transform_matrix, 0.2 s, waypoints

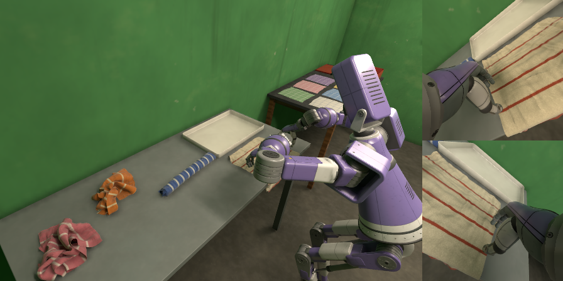R 459 -166 892, -5 0 -100, 100 1 -5, 55, tips 15 12 124, 21 82 125, 4 82 125, -13 83 121. L 461 136 892, -5 -1 -100, -100 0 5, 55, tips 15 -12 125, 21 -82 125, 4 -82 125, -13 -83 121. Base. Camera 20 1061 1702, 53 -64 -56, -75 -66 5
right matrix: -0.006 0.999 -0.052 0.459 1.000 0.006 0.002 -0.166 0.002 -0.052 -0.999 0.892; gripper: 0.055; thumb: 0.015 0.012 0.124; index: 0.021 0.082 0.125; middle: 0.004 0.082 0.125; ring: -0.013 0.083 0.121
left matrix: 0.000 -0.999 -0.050 0.461 -1.000 0.001 -0.005 0.136 0.005 0.050 -0.999 0.892; gripper: 0.055; thumb: 0.015 -0.012 0.125; index: 0.021 -0.082 0.125; middle: 0.004 -0.082 0.125; ring: -0.013 -0.083 0.121
base: 0.000 0.000 0.000

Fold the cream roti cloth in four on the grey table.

right matrix: -0.006 1.000 -0.015 0.475 1.000 0.006 0.000 -0.167 0.000 -0.015 -1.000 0.880; gripper: 0.058; thumb: 0.015 0.010 0.124; index: 0.021 0.083 0.125; middle: 0.004 0.083 0.125; ring: -0.013 0.083 0.122
left matrix: 0.000 -1.000 -0.007 0.478 -1.000 0.000 0.000 0.138 0.000 0.007 -1.000 0.881; gripper: 0.057; thumb: 0.015 -0.010 0.125; middle: 0.004 -0.083 0.125
